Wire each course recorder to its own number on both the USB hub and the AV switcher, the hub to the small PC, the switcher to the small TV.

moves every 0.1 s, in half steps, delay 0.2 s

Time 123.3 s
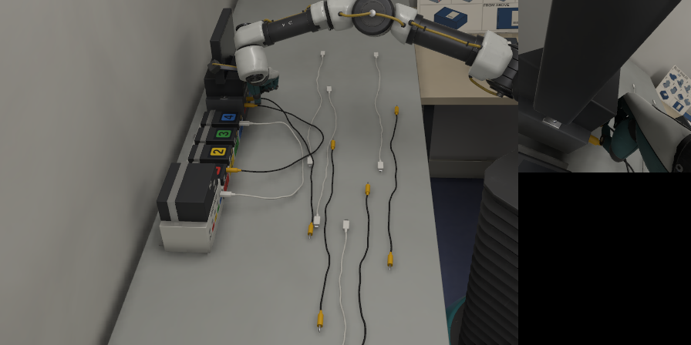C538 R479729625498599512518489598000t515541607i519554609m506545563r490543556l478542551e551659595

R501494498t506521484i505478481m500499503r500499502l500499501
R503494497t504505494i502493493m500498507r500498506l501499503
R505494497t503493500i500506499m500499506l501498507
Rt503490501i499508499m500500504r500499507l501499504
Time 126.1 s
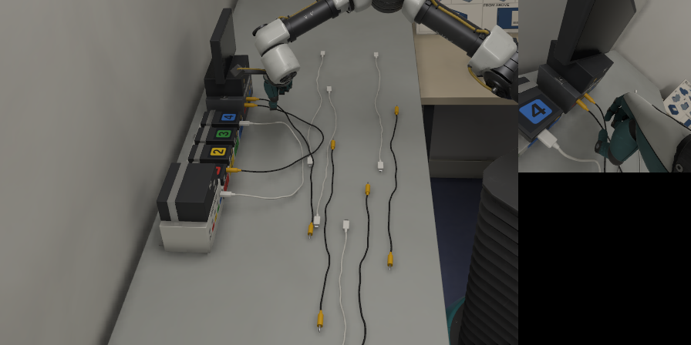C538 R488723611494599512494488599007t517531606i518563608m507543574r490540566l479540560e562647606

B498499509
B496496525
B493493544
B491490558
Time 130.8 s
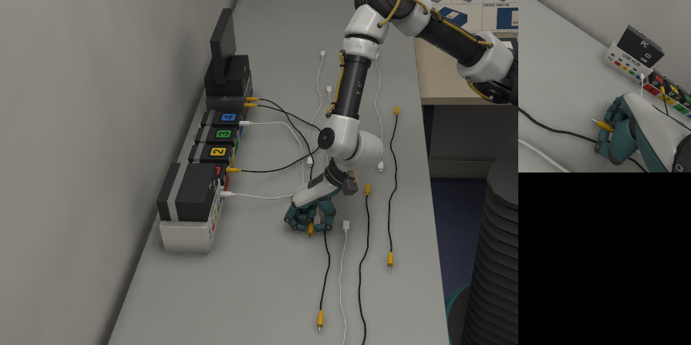C538 R507740506498599486401500513008t518530606i518564608m507543574r490540566l479540560e551633559

hold
hold
hold
R502498501t500505500i500495500
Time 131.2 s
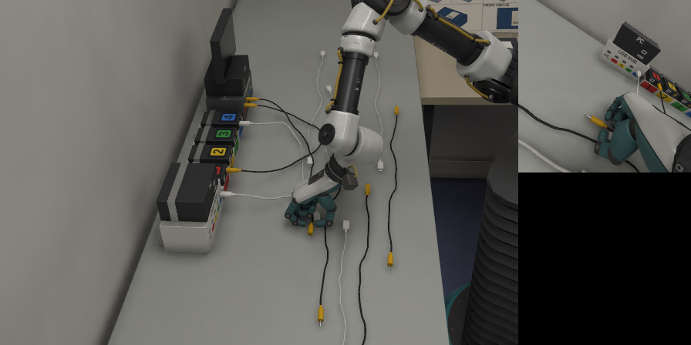C538 R508740509498599486401500513010t518529606i518565608m507543574r490540566l479540560e550634563

hold
Ri500495500
Ri501495500
Ri501495500
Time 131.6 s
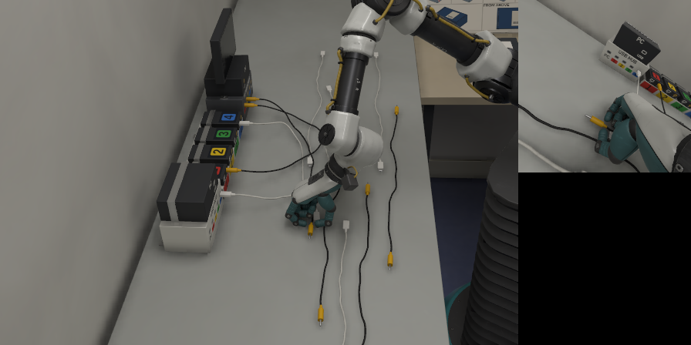C538 R508740510498599486401500513003t518533606i518560608m507543574r490540566l479540560e550634563

Rt500498500i501495500
Rt500497500i500495500
Ri500496500
Ri500496500
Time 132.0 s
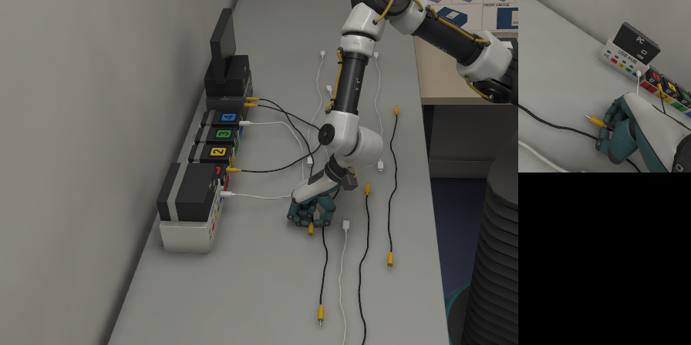C538 R507740510498599486401500513001t518533606i519555608m507543574r490540566l479540560e550634563

Ri501496500
Ri501496499
Rt500502500i500498499
Rt501508498i501495497m500500498r500500497l500500498
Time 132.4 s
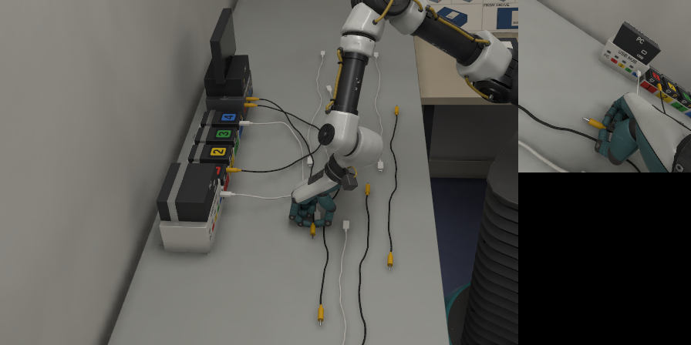C538 R507740510498599486401500513000t518531606i520550608m507543574r490540566l479540560e550634563

Rt501512495i502492494m500500497
Rt501512494i502490493m500500497r500500497l501500497
Rt501508497i501492496m500500497r500500497
Rt500505498i501495497m500500497r500500497l501500498
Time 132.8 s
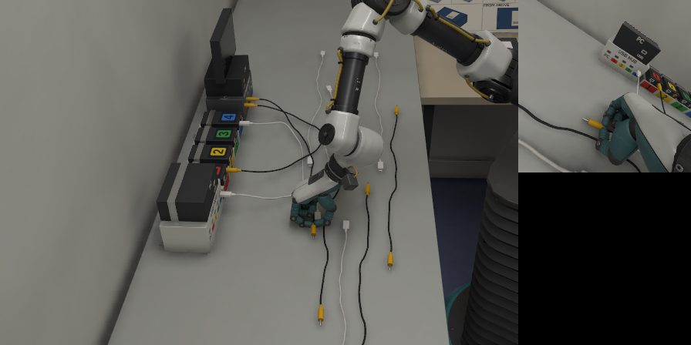C538 R508740510498599486401500513000t518535605i520549607m507543571r490540564l479540557e550634563

Ri501494497m500500497r500500497l500500498
Rt501507497i502493495m500500497r500500497l500500498
Rt501504499i501495497m500500497l500500498
R504494501t500505498m500501499r500502499l500501499
